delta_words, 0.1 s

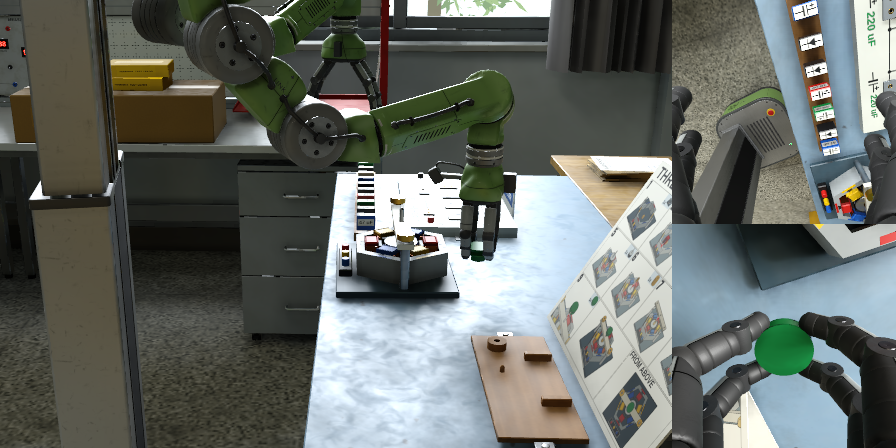R 241 486 1272, 1 100 0, 29 -1 96, 20, tips 20 -17 145, 18 19 145, -18 17 145, -18 -16 145. L 17 333 1773, 0 100 0, 95 0 -32, 126, tips 18 74 147, 18 -74 147, -18 -74 147, -18 74 147. Base. Camera 574, 0 33 94, 100 0 0

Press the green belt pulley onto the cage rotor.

R left 24 up 29 away 46 ccw 5 tipleft 1 close 15t498526487i500460476m500465479r500537478 L right 0 B500500500
